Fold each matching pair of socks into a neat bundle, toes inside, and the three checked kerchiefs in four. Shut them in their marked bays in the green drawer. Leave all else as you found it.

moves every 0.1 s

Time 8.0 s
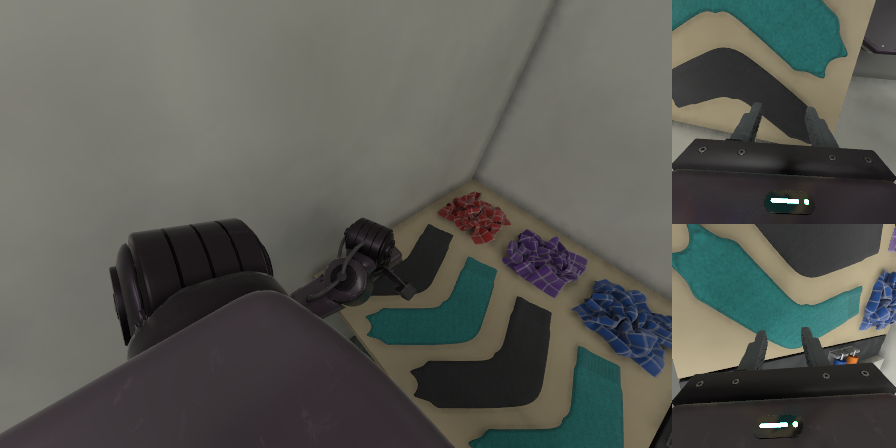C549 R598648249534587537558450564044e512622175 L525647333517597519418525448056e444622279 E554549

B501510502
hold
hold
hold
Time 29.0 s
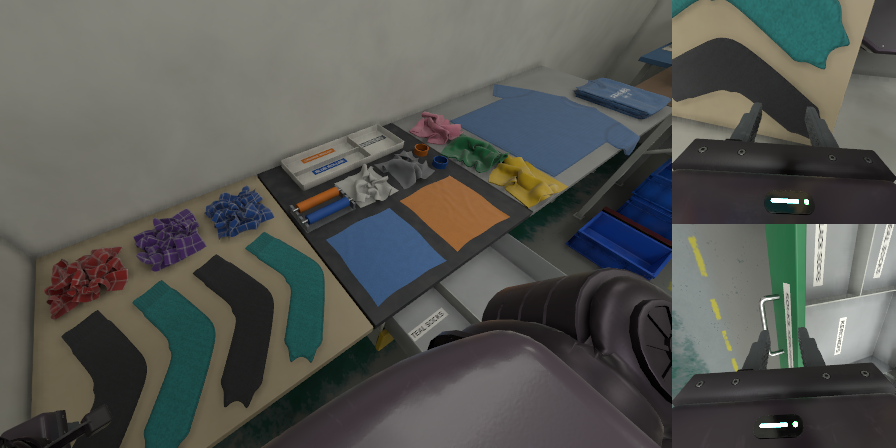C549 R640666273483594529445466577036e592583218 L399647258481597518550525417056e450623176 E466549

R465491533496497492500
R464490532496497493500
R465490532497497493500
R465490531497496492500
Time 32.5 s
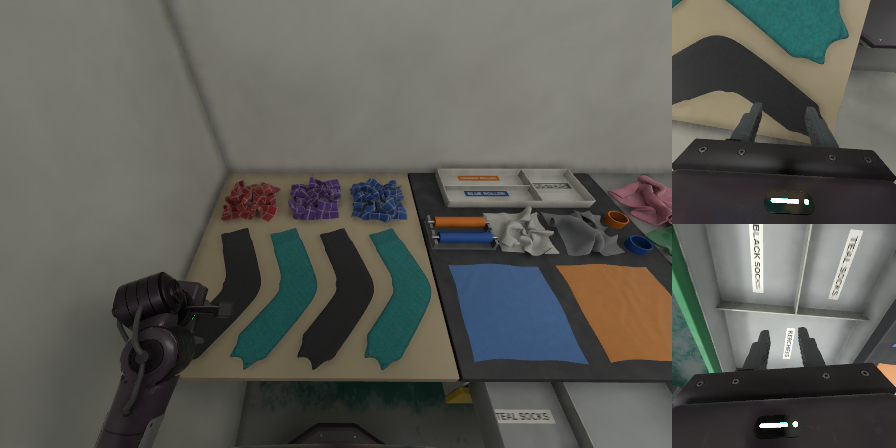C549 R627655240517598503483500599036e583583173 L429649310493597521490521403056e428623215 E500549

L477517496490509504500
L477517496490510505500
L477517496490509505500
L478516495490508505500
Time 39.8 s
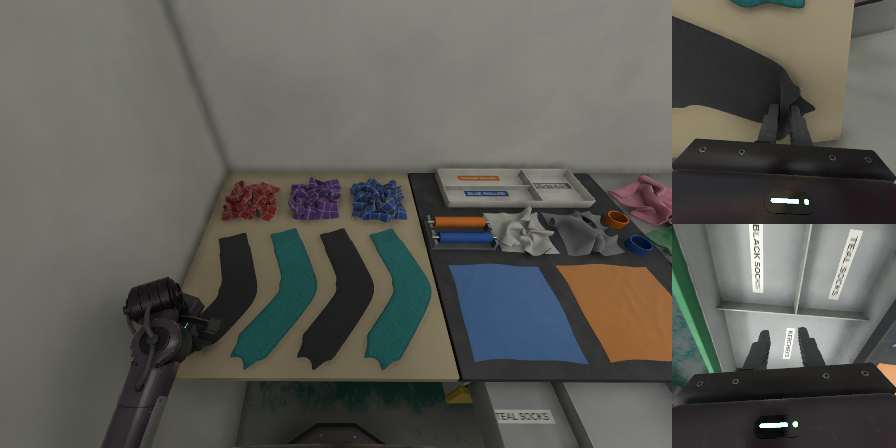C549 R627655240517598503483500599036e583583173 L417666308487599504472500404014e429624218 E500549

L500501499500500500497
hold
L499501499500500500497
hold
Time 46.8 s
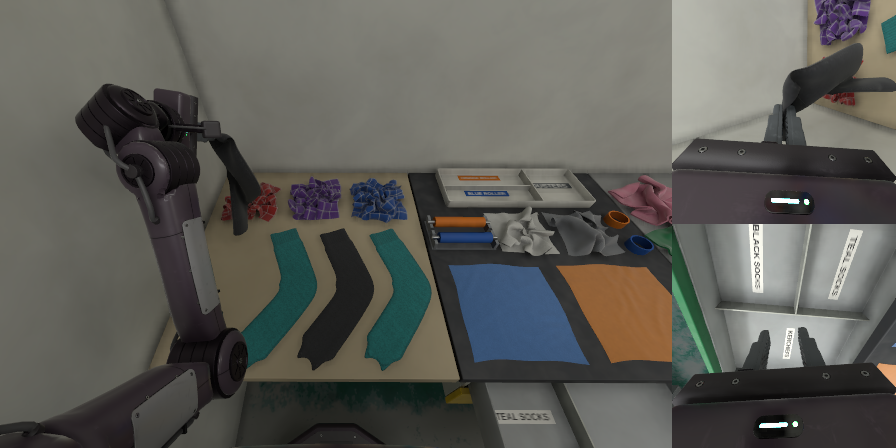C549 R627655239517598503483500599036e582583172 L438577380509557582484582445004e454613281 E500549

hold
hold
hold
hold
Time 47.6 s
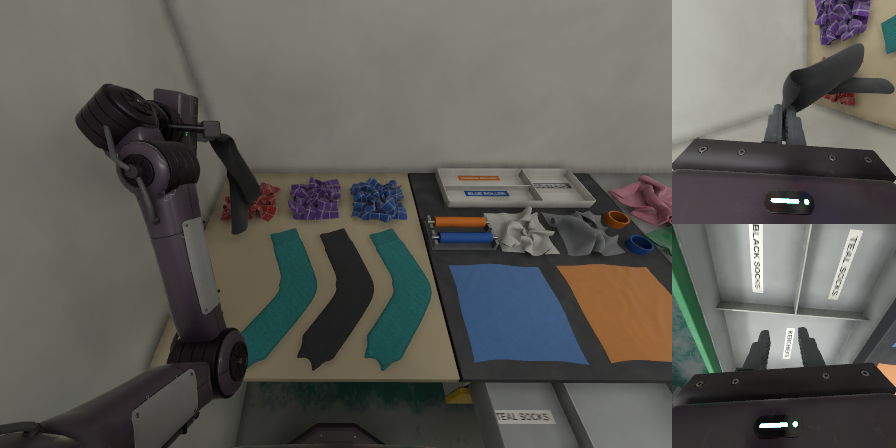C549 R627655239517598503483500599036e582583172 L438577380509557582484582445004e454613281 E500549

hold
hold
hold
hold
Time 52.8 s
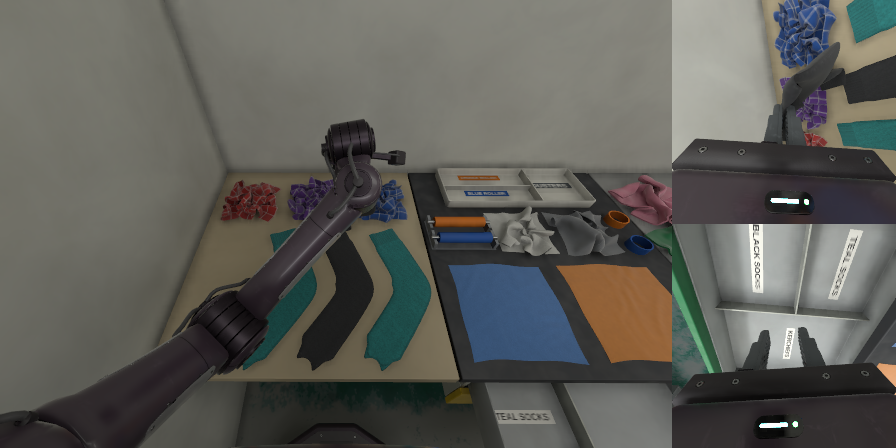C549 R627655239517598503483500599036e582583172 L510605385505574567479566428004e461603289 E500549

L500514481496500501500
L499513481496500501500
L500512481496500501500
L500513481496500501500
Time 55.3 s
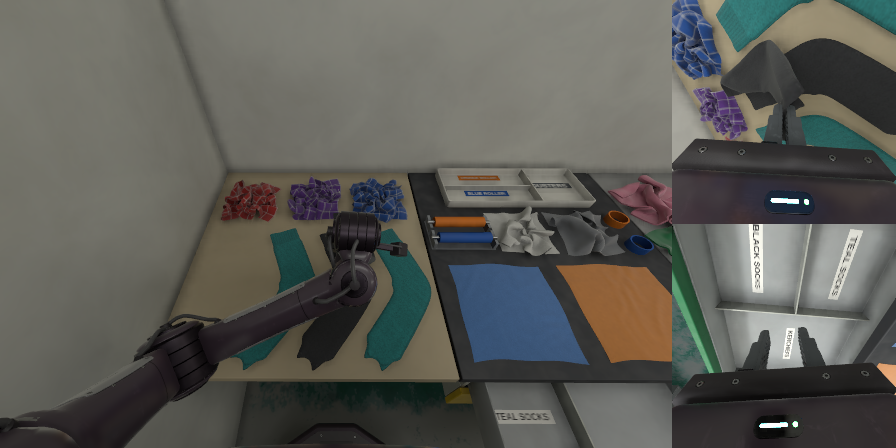C549 R627655239517598503483500599036e582583172 L508637346498590543474541412004e442612282 E500549

hold
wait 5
R499500500
R498502505501497500500
R496504513502494499500
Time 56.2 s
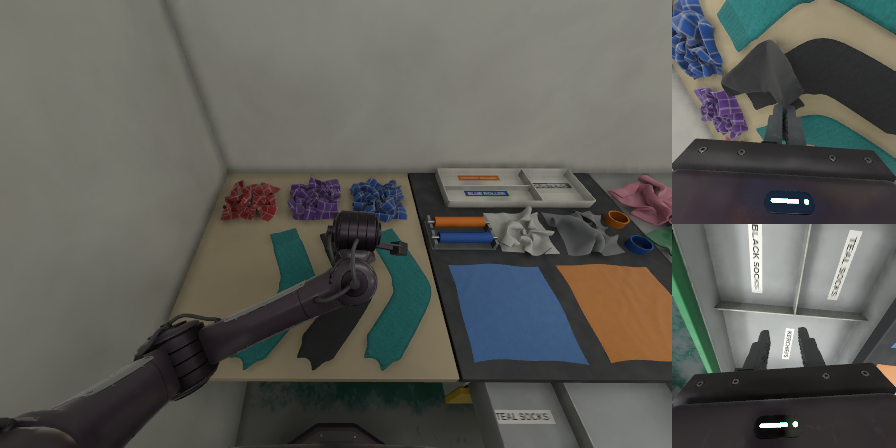C549 R627655240517598504481500598036e582584172 L508637346498590543474541412004e442612282 E500549

R494507521504491499500e500512507
R491509529505487499500e499517509
R489510536505484498500e500520512
R486510543505481497500e501523514
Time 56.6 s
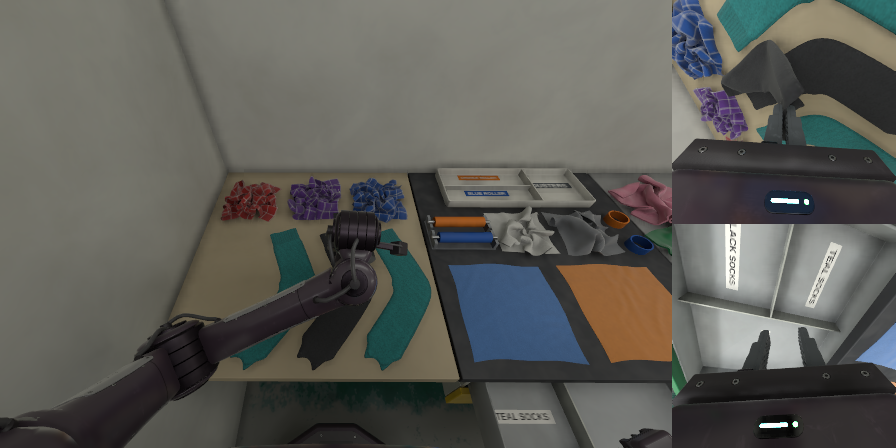C549 R623659253517598513463494593036e582590176 L508637346498590543474541412004e442612282 E500549

R483509549506479496500e500525517
R480506555507477495500e499526520
R477503559508475493500e498526524
R474499563508474492500e498528526
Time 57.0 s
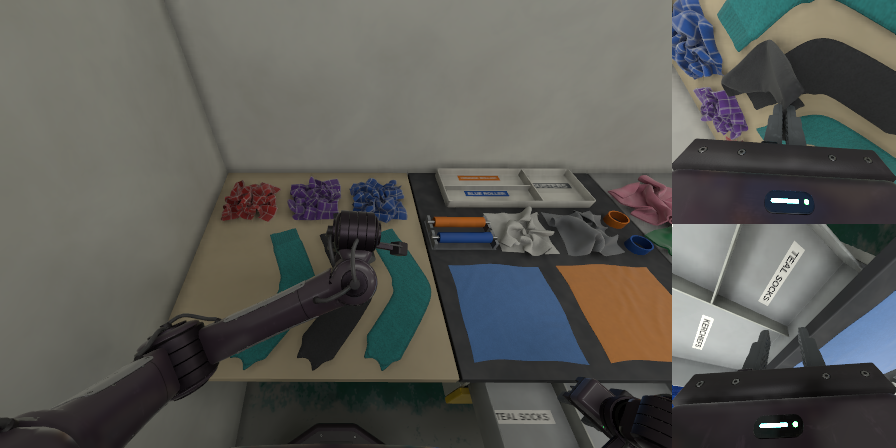C549 R615663277518594528433490573036e582602185 L508637346498590543474541412004e442612282 E500549

R471494565507474491500e499529530
R469488567507473489500e498527533
R467484566507473488500e498524534
R465479563507473487500e498522536
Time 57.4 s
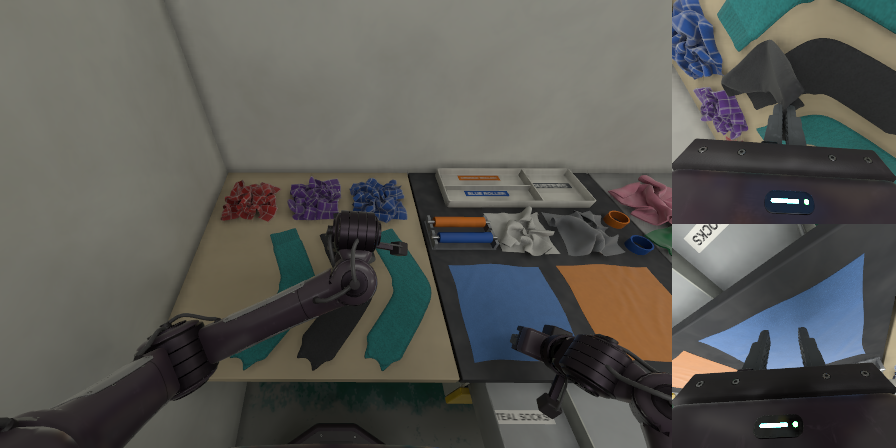C549 R602659306517588544408498540036e582613199 L508637346498590543474541412004e442612282 E500549

R463474560506473486500e498520537 L499499498
R462471555505474485500e498517538
R463469550505476485500e499514538
R464467544505477485500e499511537
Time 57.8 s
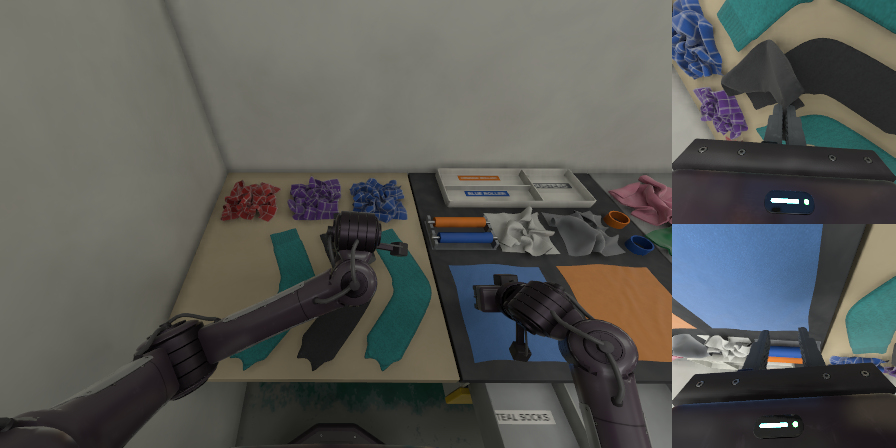C549 R587647331516580557402517503036e581621215 L508637346498590543474541412004e442612282 E500549

R465467538504478485500e499508535
R467468532503480485500e500505534
R470470527503482486500e501503531
R473472522502484487500e500502528
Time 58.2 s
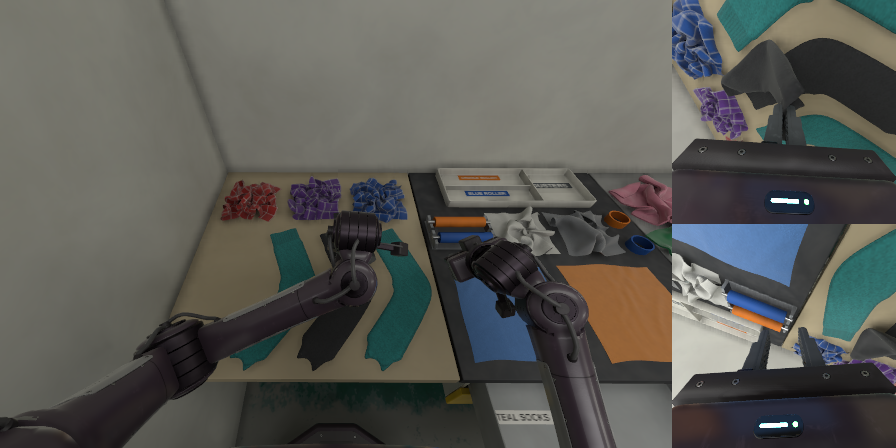C549 R573633346514574565411539475036e580624230 L508637346498590543474541412004e442612282 E500549

R476475517502486489500e500501525
R480479513502488491500e500500521
R485484509501491492500e500499517
R488488505501494494500
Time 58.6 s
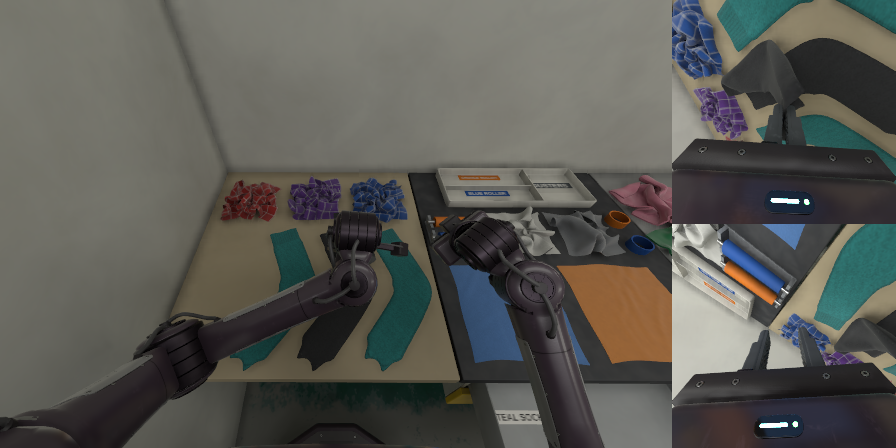C549 R564624353513571569424552460036e580624239 L508637346498590543474541412004e442612282 E500549

R492493502501496497500
R497496501500498499500
hold
R499499499
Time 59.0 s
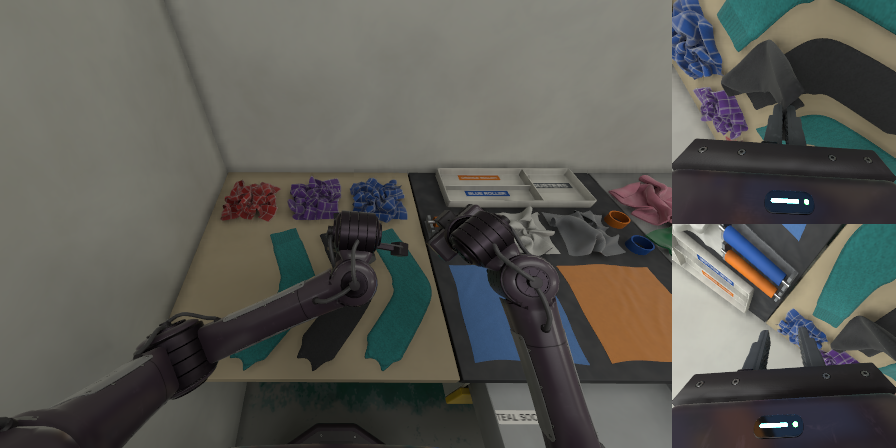C549 R562622354512571569427554458036e580624241 L508637346498590543474541412004e442612282 E500549

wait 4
R499499498
hold
hold
hold
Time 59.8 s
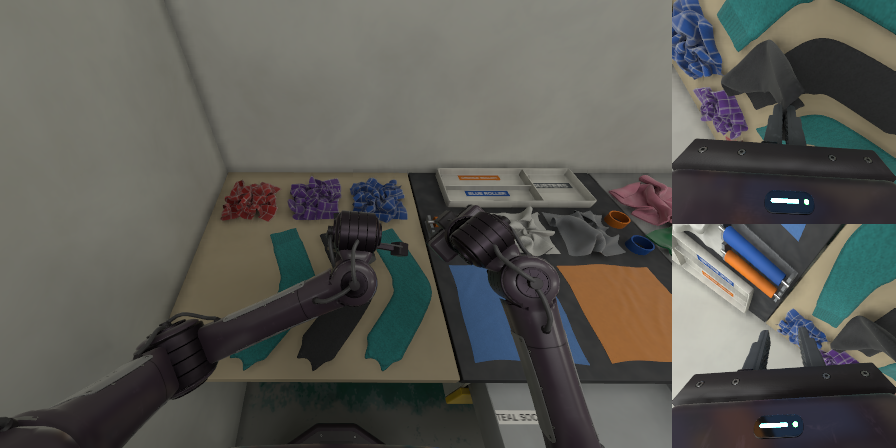C549 R562622354512571569427554458036e580624240 L508637346498590543474541412004e442612282 E500549

L495499494499500500500
L491498490498500501500
L489497488498500501500
L489497488498500500500
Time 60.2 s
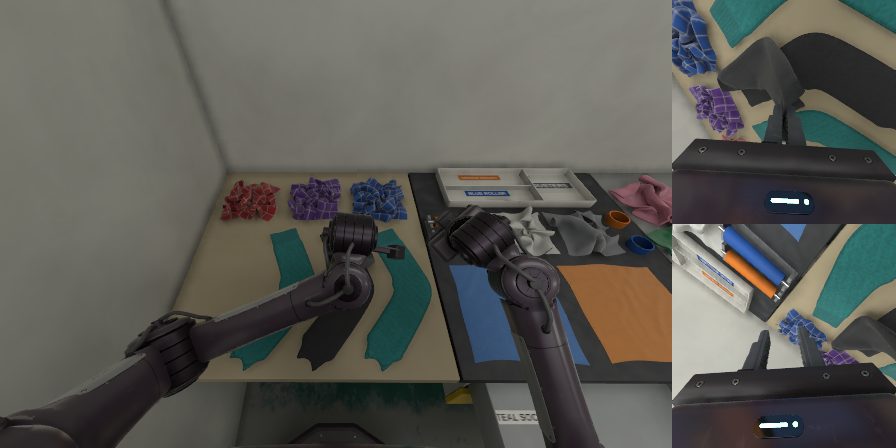C549 R562622354512571569427554458036e580624240 L505636342497591541474539412004e438611283 E500549

L489498488498500500500
R499499499 L490498488497500501500
L490498489497500501500
L490498488
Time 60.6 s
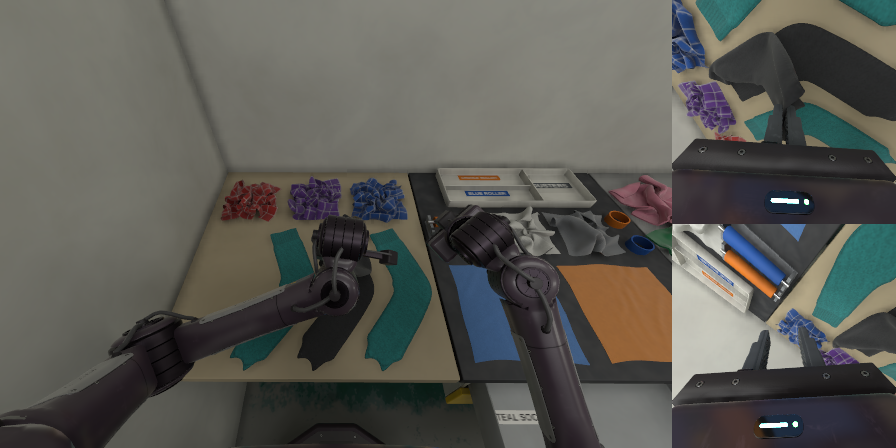C549 R562622354512571569427554458036e580624240 L501636338497593537474535410004e433611283 E500549

L491500486498500501500
L493501485
L494501485498500500500e493504493
L494501484e493506489
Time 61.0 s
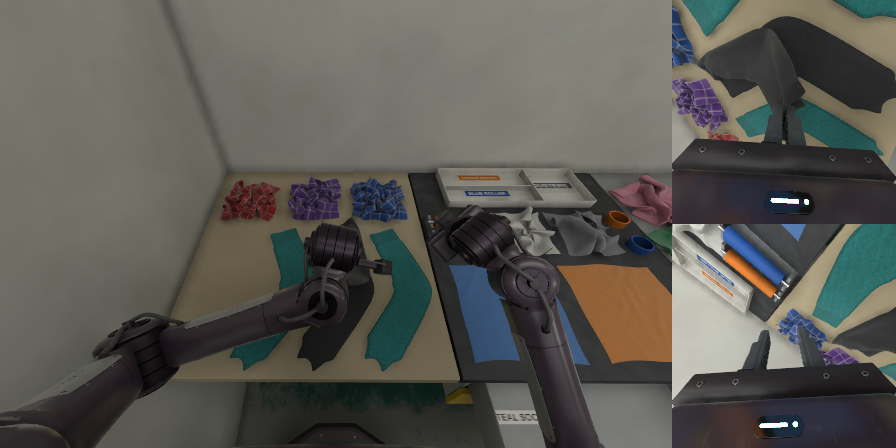C549 R562622354512571569427554458036e580624240 L498636332496594535473533409004e428611281 E500549

L494501483498500501500e492504491
L494501485e493501495
L496501491e496500498
L498500496
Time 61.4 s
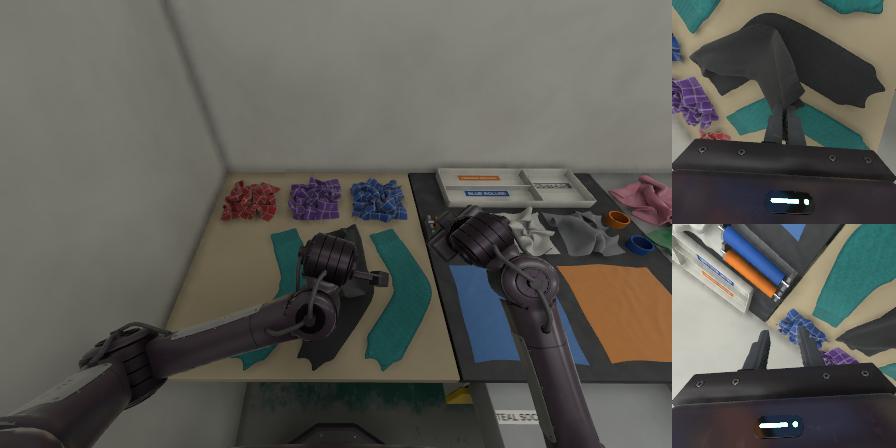C549 R562622354512571569427554458036e580624241 L496637327495594534473531409004e425611279 E500549

hold
hold
hold
L499506496498500500500
L499513492496500501500
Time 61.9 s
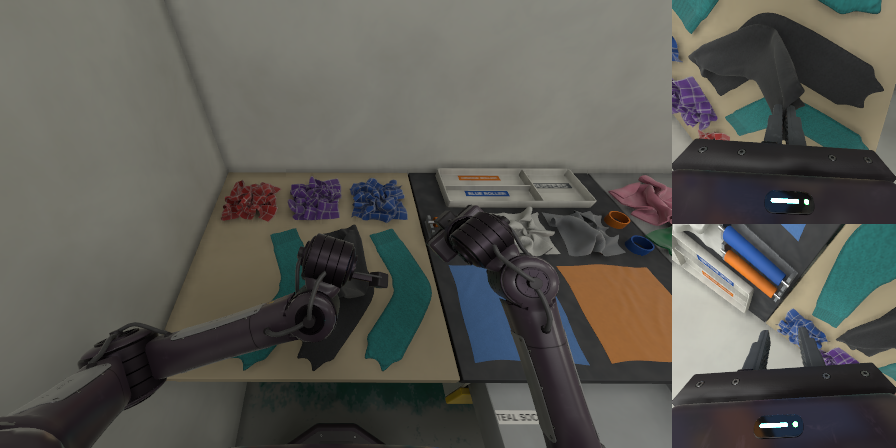C549 R562623354512571569427554458036e580624240 L496638326495595532473530408004e425612278 E500549

L498515490496499501500
L498515490496500501500
L498515490495500501500
L498514491495500501500
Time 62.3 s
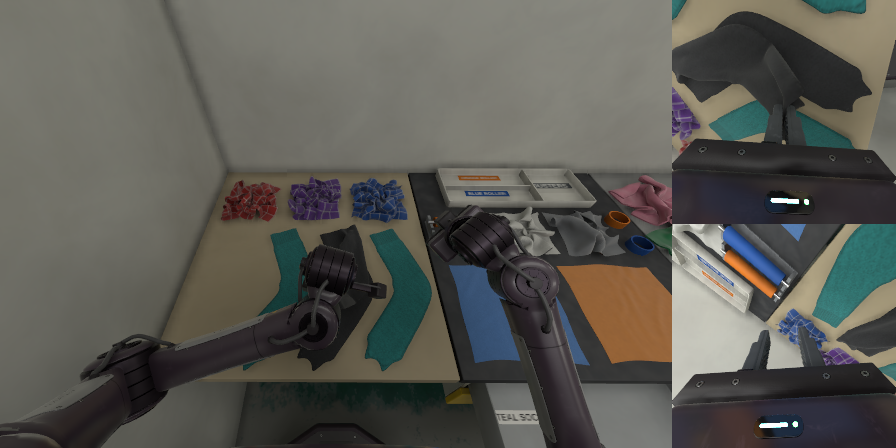C549 R562623354512571569427554458036e580624240 L495645322493596526473523407004e426614275 E500549

L498515491496500501500
L498515491496500502500
L498517490494500502500
L497518490493500502500
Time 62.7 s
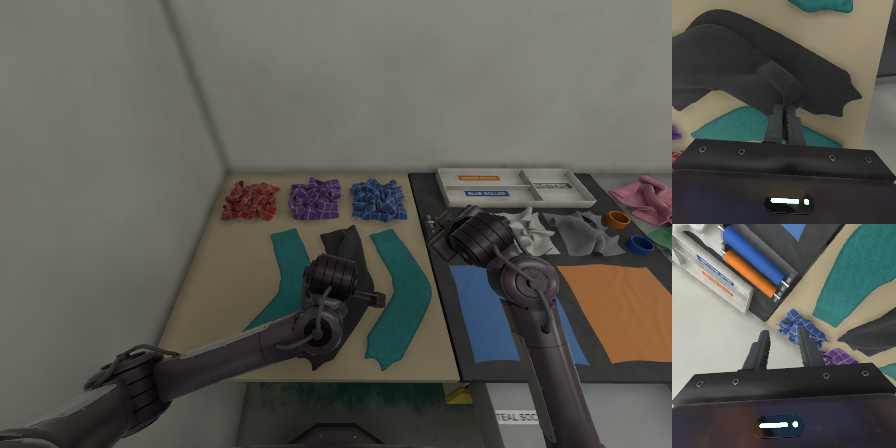C549 R562623354512571569427554458036e580624241 L495652318491598518472515405004e427617271 E500549

L497519490493500502500
L497519490493500502500e509510485
L497520490493500502500
L497518491494500501500
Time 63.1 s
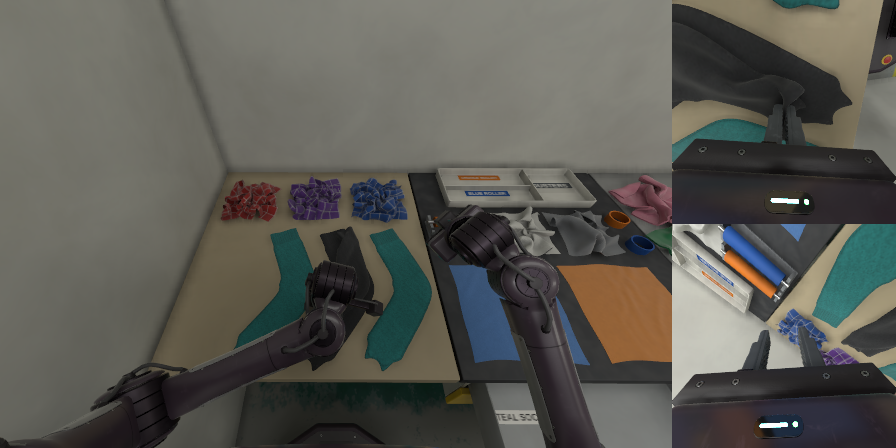C549 R562622354512571569427554458036e580624241 L493661314487599507472504404004e430620265 E500549

L498510494496500501500
hold
L499500499
hold
hold
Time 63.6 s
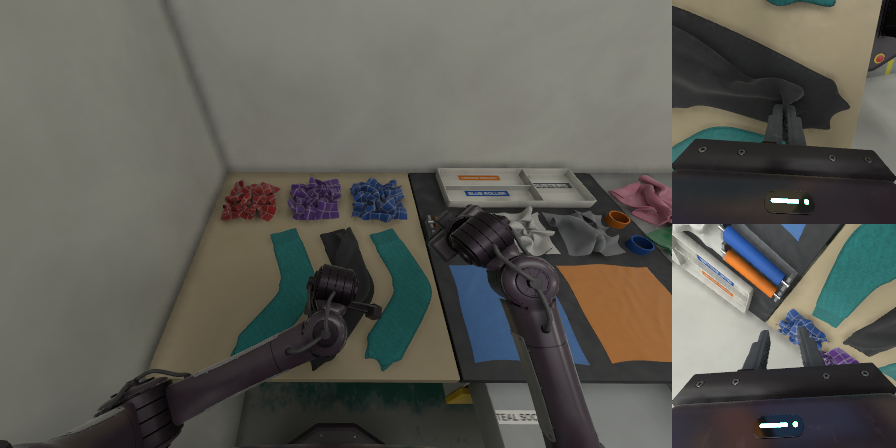C549 R562622354512571569427554458036e580624241 L493664313486599504472500404004e431621264 E500549

L499499499
L499501499
L499504499
L499504499
hold
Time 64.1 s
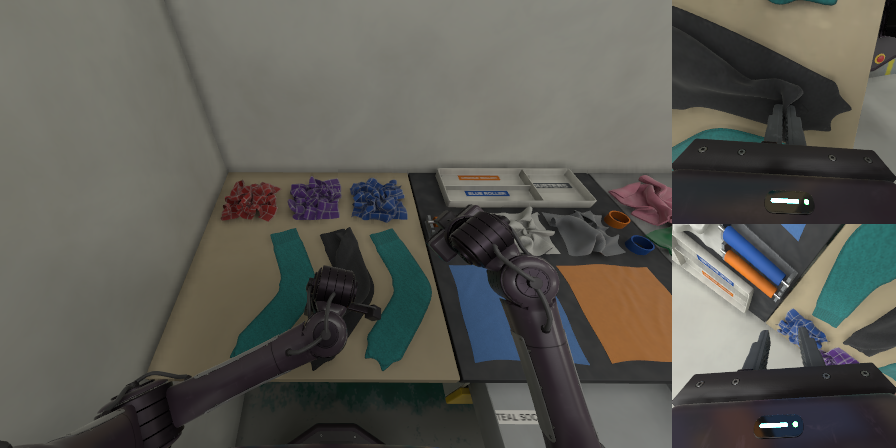C549 R562622354512571569427554458036e580624241 L493665313487599504472500404004e432622263 E500549

hold
L498500498500500500540
L497500495500500500540
L497500491500500500540
L496500488500500500540
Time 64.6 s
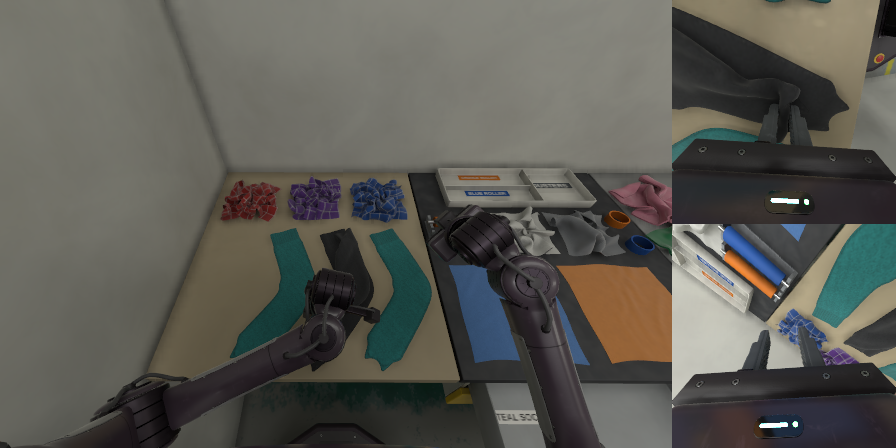C549 R562622354512571569427554458036e580624241 L492665311487599504472500404021e430622262 E500549

L496500488500500500537
L497500489
L497500490
L498499493
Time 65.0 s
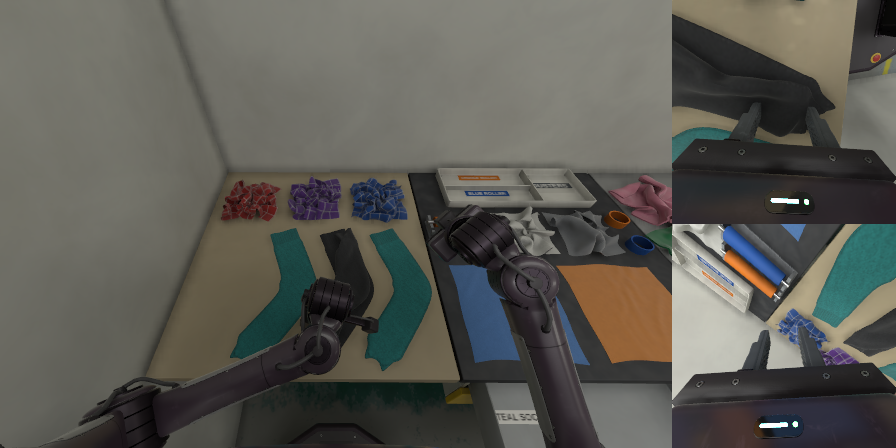C549 R562622354512571569427554458036e580624241 L491665307487599504472500404058e427621261 E500549

hold
L499500499
hold
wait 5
L499501499
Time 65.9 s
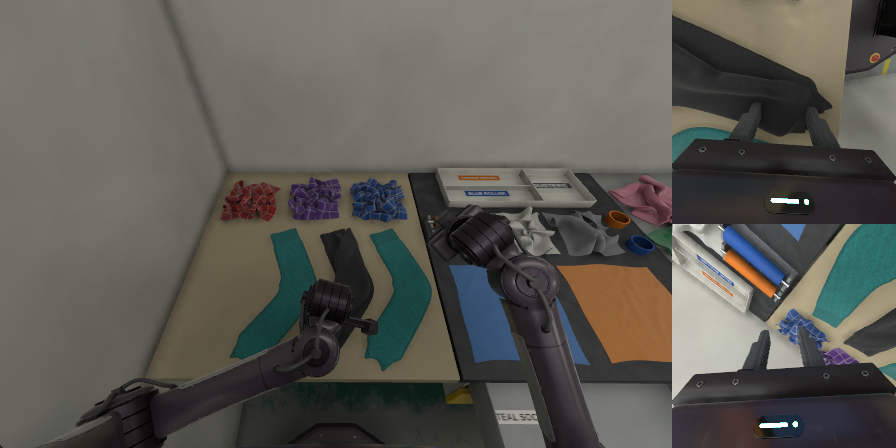C549 R562622354512571569427554458036e580624241 L491665306486599504472500404058e427621261 E500549

L499502499
hold
hold
L499501499500500500497
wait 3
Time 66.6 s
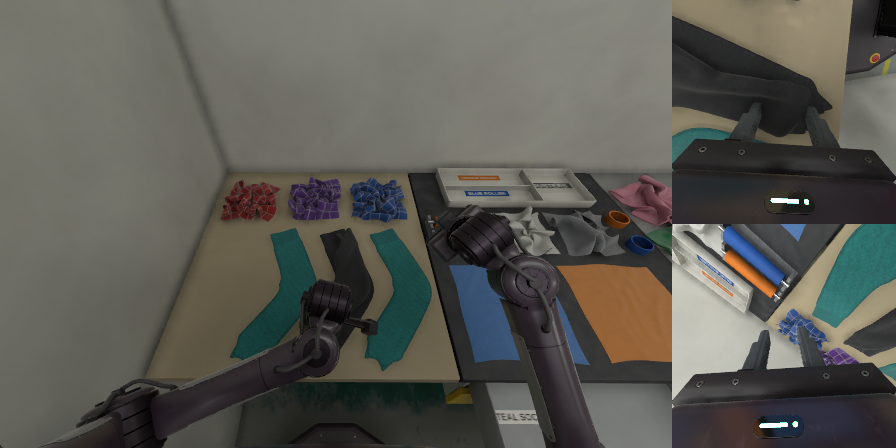C549 R562622354512571569427554458036e580624241 L491666306487599504472500404055e427622261 E500549

L499501499500500500497
hold
L499501499500500500497
hold
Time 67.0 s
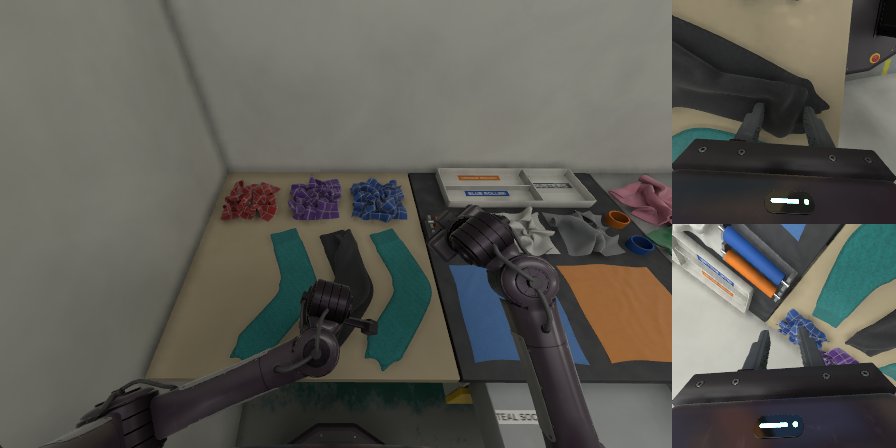C549 R562622354512571569427554458036e580624241 L491666306487599504472500404050e427622261 E500549

L499501499500500500497
hold
L499501499500500500497
hold
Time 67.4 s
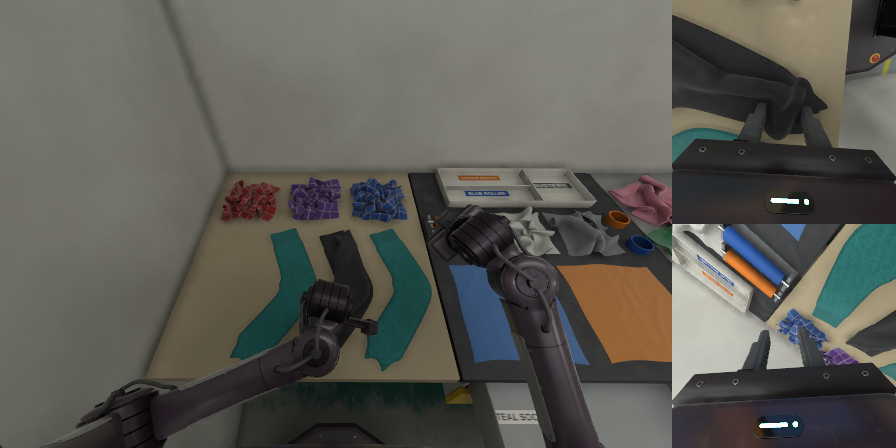C549 R562622354512571569427554458036e580624241 L491666306487599504472500404045e427622261 E500549

L499501499500500500497
hold
L499501499500500500497
hold
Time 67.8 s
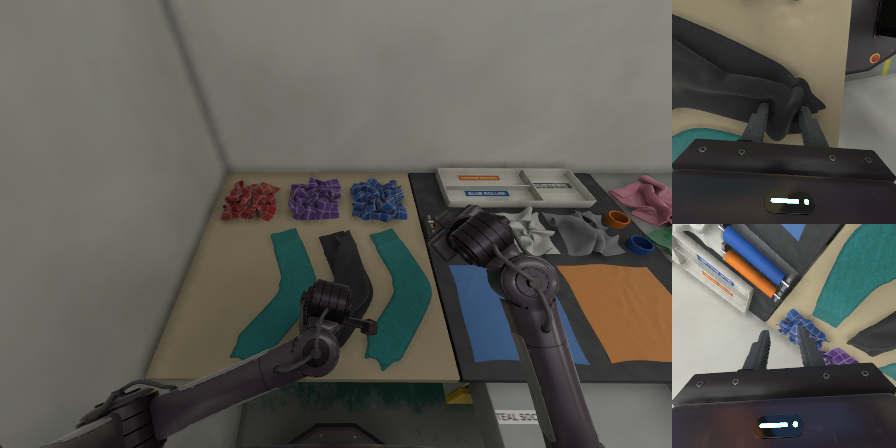C549 R562622354512571569427554458036e580624241 L491666306487599504472500404039e427622261 E500549

L499501499500500500497
hold
L499501500500500501497
hold
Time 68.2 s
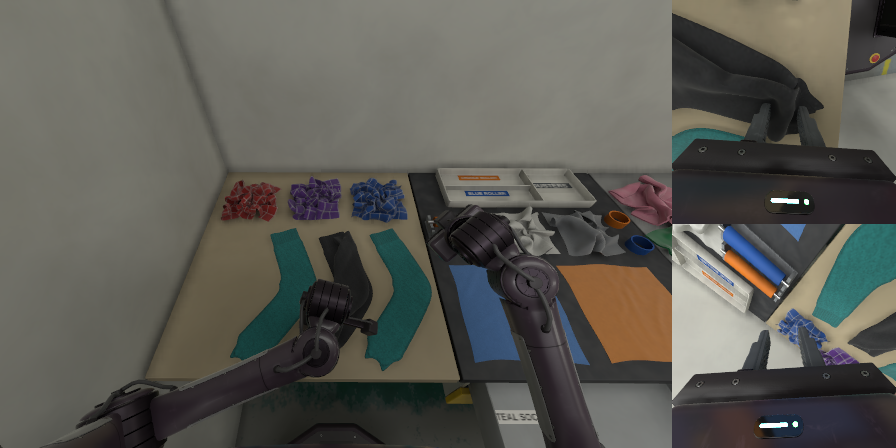C549 R562622354512571569427554458036e580624241 L491666307487599504472500404034e427622261 E500549

L499501499500499500497
hold
L499501499500500500497
hold
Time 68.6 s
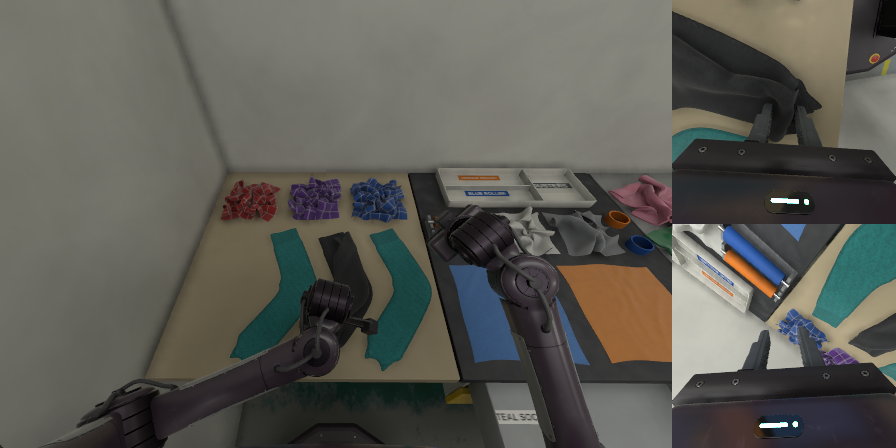C549 R562622354512571569427554458036e580624241 L491666307487599504472500404029e427622261 E500549

L499501499500500500497
hold
L499501499500500500497
hold
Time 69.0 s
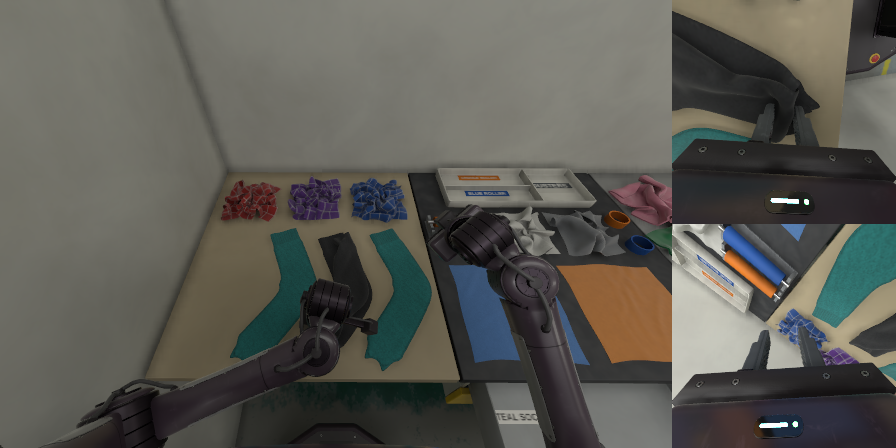C549 R562622354512571569427554458036e580624241 L491666307487599504472500404024e427622261 E500549

L499501499500500500497
hold
L499501499500500500497
hold
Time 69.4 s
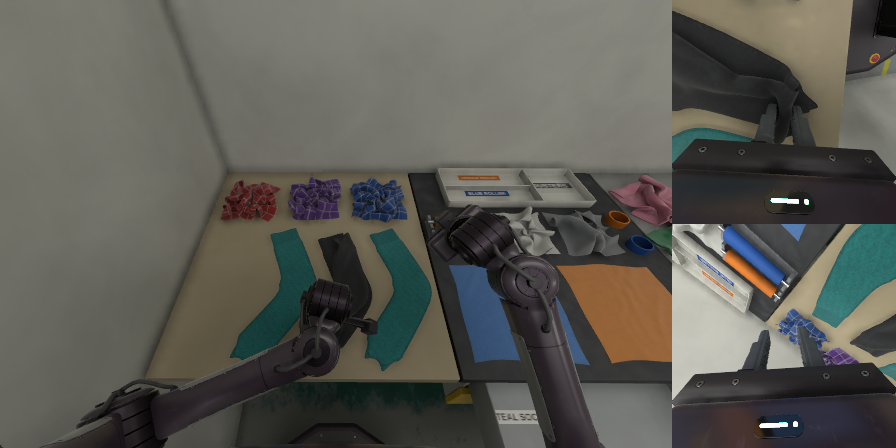C549 R562622354512571569427554458036e580624241 L491666307487599504472500404019e427622261 E500549

L499501499500500500497
hold
L499501499500500500497
hold
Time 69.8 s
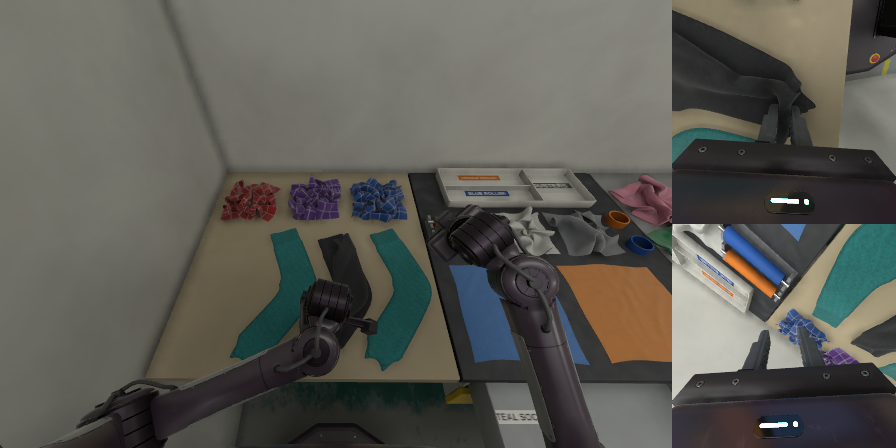C549 R562622354512571569427554458036e580624241 L491666307487599504472500404014e427622261 E500549

L499501499500500500497
hold
L499501499500500501497
hold
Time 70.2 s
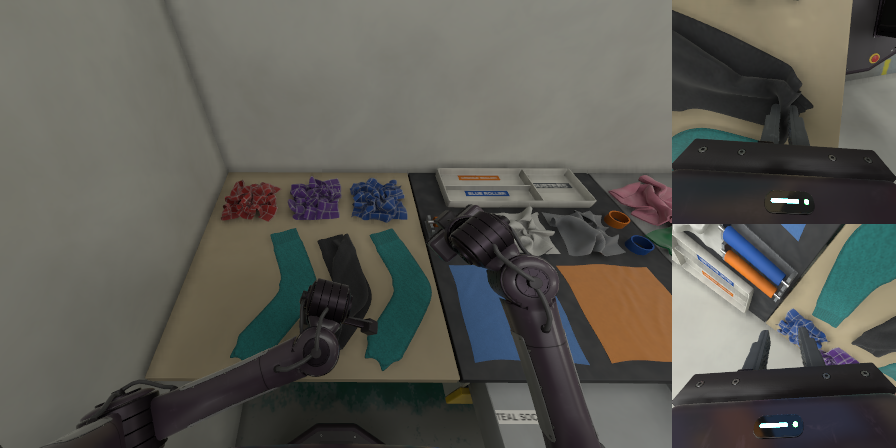C549 R562622354512571569427554458036e580624241 L491666307487599504472500404009e427622261 E500549

L499501499500500500497
hold
hold
hold
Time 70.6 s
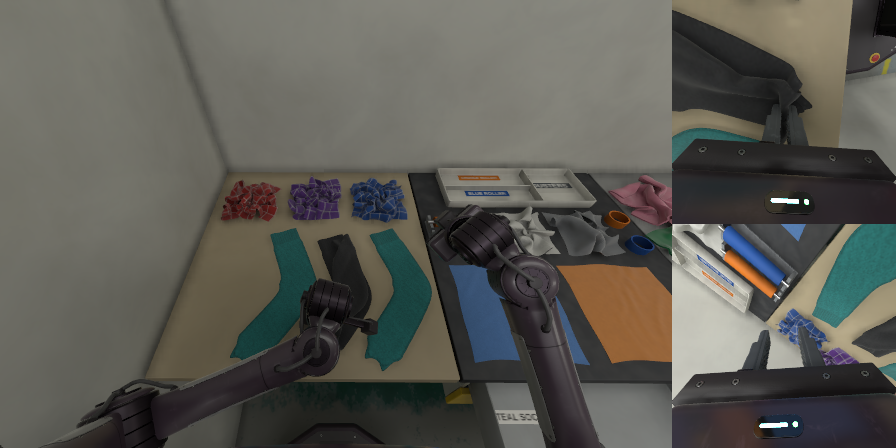C549 R562622354512571569427554458036e580624241 L491666307487599504472500404007e427622261 E500549

L501494502502499500500
L503486505504499499500
L503482507505500498500
L504481507505501499500
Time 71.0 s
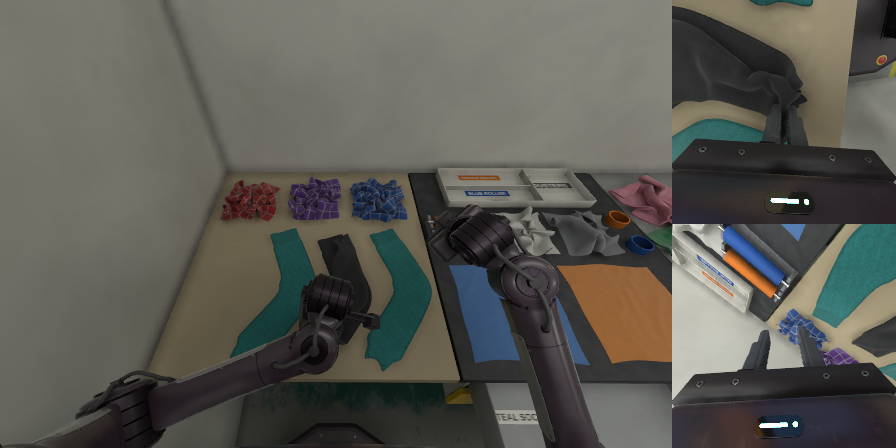C549 R562622354512571569427554458036e580624241 L492660309488599509472506404007e426620263 E500549

L505485509504500499500
L507489512503500499500
L508492513503500499500
L508492513503500499500
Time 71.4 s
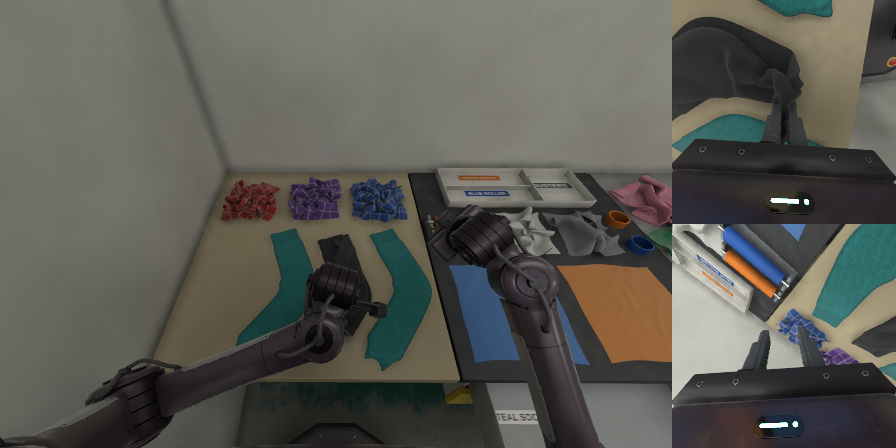C549 R562622354512571569427554458036e580624241 L495655314489598514472511404007e428619267 E500549

L508492512503500499500
L508493512503500499500
L506497512501500499500
L505501512499500500500
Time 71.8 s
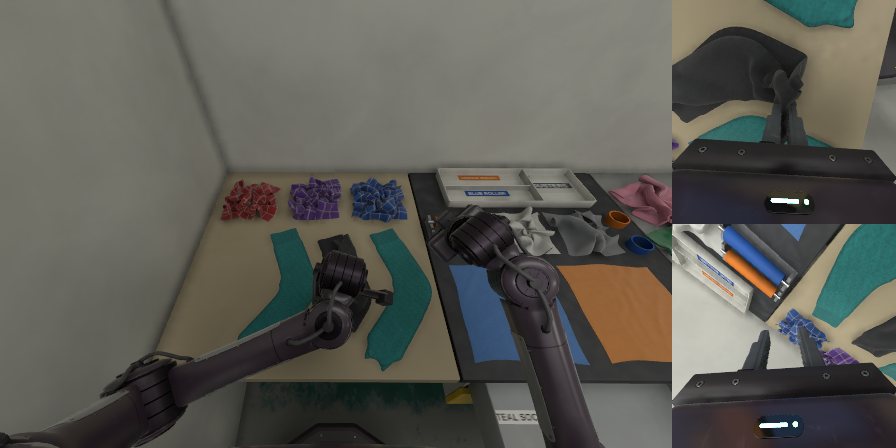C549 R562622354512571569427554458036e580624241 L499654320490598516473513405007e432619270 E500549

L505503512497500501500
L505503511497500501500
L504503511498500501500
L504503511498500500500
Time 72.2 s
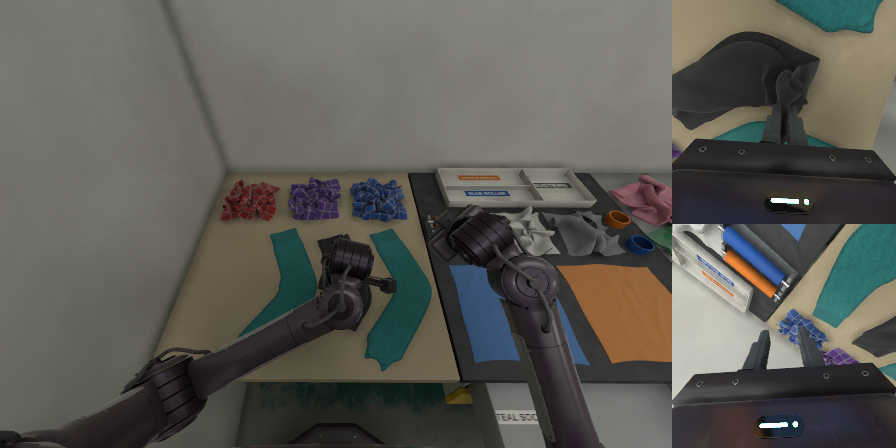C549 R562622354512571569427554458036e580624240 L501655326488599512472508404007e438619271 E500549

L504505510497500500500
L503508509496500501500
L503510509496500501500
R499499499 L502509509496500501500
